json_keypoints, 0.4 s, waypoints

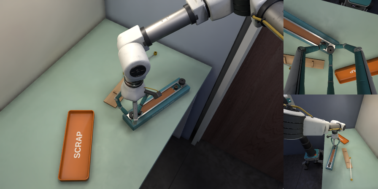R 495 -214 57, 0 0 -100, 33 94 0, 37, tips 0 -25 200, 21 12 199, -22 12 200. Base. Camera 250 208 881, 26 -51 -82, -86 -51 5
{"arm": {"points": [494.9, -214.1, 177.1, 485.4, -241.0, 57.1, 504.2, -187.2, 57.1], "thumb": [0.0, -24.9, 199.8], "index": [21.5, 12.5, 199.5], "middle": [-21.8, 12.1, 199.8]}, "base": [0.0, 0.0, 0.000]}

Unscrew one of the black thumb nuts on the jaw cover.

{"arm": {"points": [494.5, -214.4, 176.6, 483.5, -240.8, 56.6, 505.3, -187.9, 56.6], "thumb": [0.0, -24.9, 199.9], "index": [21.5, 12.5, 199.4], "middle": [-21.8, 12.2, 199.7]}}
